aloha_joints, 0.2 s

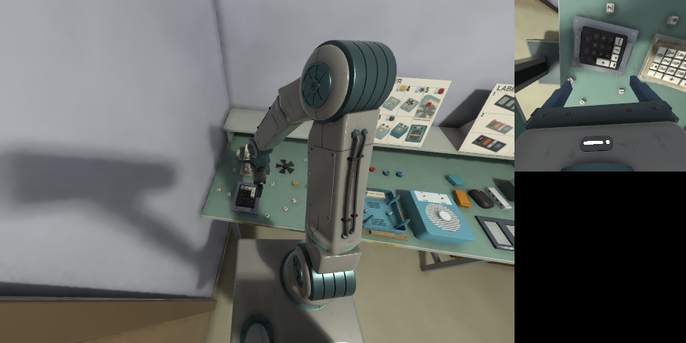R joints -6 24 19 129 -9 28 -67, 409 157 134, -1 6 -100, 99 14 -1, 110. Torso joints 564. Base. Camera -2 151 767, 60 1 -80, 1 -100 0
[-0.108, 0.419, 0.323, 2.254, -0.159, 0.483, -1.167, 1.00, 0.564, 0.000, 0.000, 0.000]

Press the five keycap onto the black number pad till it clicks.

[-0.074, 0.462, 0.358, 2.248, -0.217, 0.466, -1.302, 1.00, 0.564, 0.000, 0.000, 0.000]
